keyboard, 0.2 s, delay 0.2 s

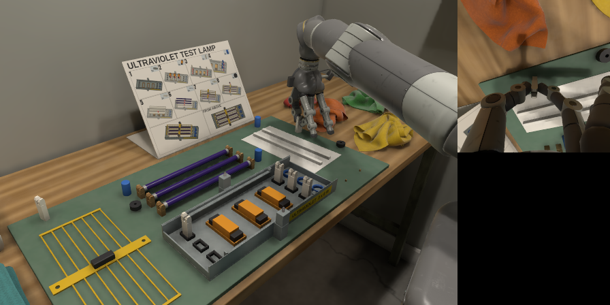R 245 501 1096, -2 100 4, 37 5 -93, 9, tips 0 -16 177, 30 125 157, 0 16 179, -30 124 157. Base. Camera 565, 1 50 86, 100 -1 0

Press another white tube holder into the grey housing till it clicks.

> r6 x9 thumb 0 8 -6 index 0 -5 3 middle 0 -12 -11 ring 0 -5 4
